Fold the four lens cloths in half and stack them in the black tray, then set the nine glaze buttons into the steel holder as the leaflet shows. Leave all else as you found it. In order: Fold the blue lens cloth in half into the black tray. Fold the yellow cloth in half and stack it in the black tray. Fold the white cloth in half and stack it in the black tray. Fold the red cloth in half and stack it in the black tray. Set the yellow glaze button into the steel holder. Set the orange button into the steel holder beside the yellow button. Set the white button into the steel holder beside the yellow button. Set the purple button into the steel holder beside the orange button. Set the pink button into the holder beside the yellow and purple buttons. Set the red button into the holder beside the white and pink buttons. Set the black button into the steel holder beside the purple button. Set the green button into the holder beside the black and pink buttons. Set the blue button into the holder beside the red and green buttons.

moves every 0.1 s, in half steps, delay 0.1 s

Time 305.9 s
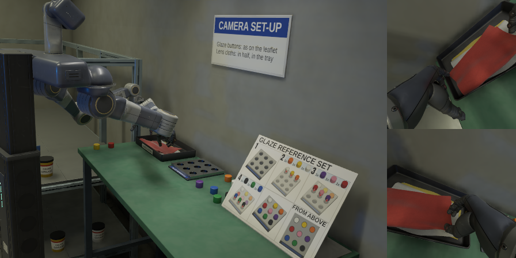C515 R472640694489598518593504537025t515527625i523566626m507567625r490541566l479539559e476588599 L436640739476596485418472450072t515513623i515395624m506456575r490460566l479461560e368605689

L495534497
L497522496
L500514498500500500500
L500510498
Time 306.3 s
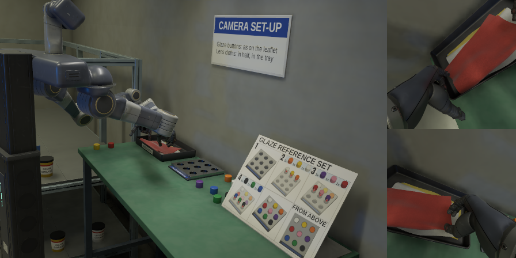C515 R472640694489598518593504537025t515527625i523566626m507567625r490541566l479539559e476588599 L436646739474595484419469450072t515513623i515395624m506456575r490460566l479461560e368606688

L500506498
L500504498
L502500498
L504498499
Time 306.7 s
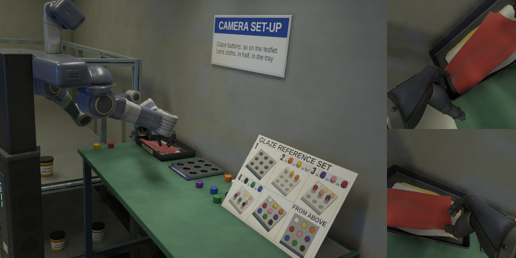C515 R472640694489598518593504537025t515527625i523566626m507567625r490541566l479539559e476588599 L436647739474595484419469450072t515513623i515395624m506456575r490460566l479461560e369607688

L506498501i500499500
L509498503
L511498504
L513498504
